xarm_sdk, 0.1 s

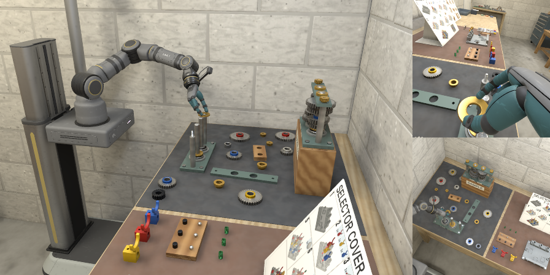R 568 -49 1017, 56 -15 -81, -27 -96 0, 19, tips 13 17 104, 14 61 105, 5 38 53. Base. Camera 842 -1286 1478, -19 89 -41, 98 21 0
arm.set_servo_cartesian([568.1, -49.3, 1017.2, -179.8, -35.6, -15.7])
arm.set_gripper_position(205)
arm.move_thumb(12.8, 17.5, 104.4)
arm.move_index(13.8, 61.4, 105.4)
arm.move_middle(5.2, 37.6, 52.6)
base.move(0.0, 0.0, 0.0)

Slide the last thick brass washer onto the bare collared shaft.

arm.set_servo_cartesian([551.5, -24.2, 1004.4, -180.1, -35.2, -17.9])
arm.set_gripper_position(52)
arm.move_thumb(13.8, 31.4, 101.3)
arm.move_index(14.8, 47.7, 102.1)
arm.move_middle(5.2, 37.9, 53.2)
base.move(0.1, 0.0, 0.0)
